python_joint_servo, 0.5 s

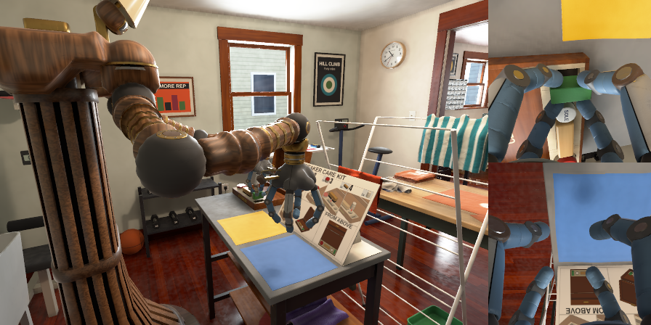R joints 96 77 -93 123 78 -95 -12, 464 -528 192, -1 0 -100, 78 63 -1, 75, tips 0 -48 179, 48 0 179, 0 47 179, -47 0 179. L joints 19 63 -81 81 71 -100 100, 669 -2 86, -19 0 -98, -75 -65 14, 34, tips 0 27 178, 26 1 178, -1 -26 178, -27 0 178. Torso joints 416. Base. Camera -6 -1088 539, 47 86 -22, 87 -49 -3
right.servo_j([1.670, 1.348, -1.619, 2.152, 1.358, -1.661, -0.204])
right.gripper.move(0.075)
right.move_thumb(0.000, -0.048, 0.179)
right.move_index(0.048, 0.000, 0.179)
right.move_middle(0.000, 0.047, 0.179)
right.move_ring(-0.047, 0.000, 0.179)
left.servo_j([0.334, 1.102, -1.412, 1.414, 1.245, -1.739, 1.748])
left.gripper.move(0.034)
left.move_thumb(0.000, 0.027, 0.178)
left.move_index(0.026, 0.001, 0.178)
left.move_middle(-0.001, -0.026, 0.178)
left.move_ring(-0.027, 0.000, 0.178)
torso.move(0.416)
base.move(0.000, 0.000, 0.000)

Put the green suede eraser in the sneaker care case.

right.move_middle(0.000, 0.048, 0.179)
right.move_ring(-0.048, 0.000, 0.179)
left.servo_j([0.328, 1.097, -1.413, 1.394, 1.238, -1.730, 1.735])
left.gripper.move(0.019)
left.move_thumb(0.000, 0.022, 0.176)
left.move_index(0.021, -0.003, 0.176)
left.move_middle(0.002, -0.020, 0.175)
left.move_ring(-0.021, 0.004, 0.175)
